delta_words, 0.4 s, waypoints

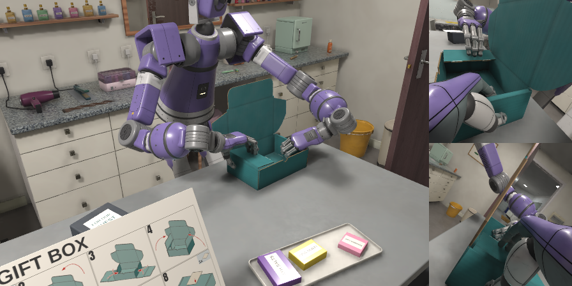R 75 553 1017, 36 90 25, 73 -44 53, 63, tips 15 8 124, 21 85 125, 3 86 125, -13 86 122. L 260 590 1149, -34 75 56, 88 4 48, 3, tips 17 -49 121, 19 -68 125, 4 -67 124, -13 -65 121. Base. Camera 1467, -1 44 90, 100 3 0

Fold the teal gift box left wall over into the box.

R right 2 down 6 tipnear 2 tipleft 3 close 4t500505500i500500500m501500500r500495500 L down 7 away 3 tipaway 3 tipleft 1 close 3t505468478i500522492m501508498r500504499 B499500500
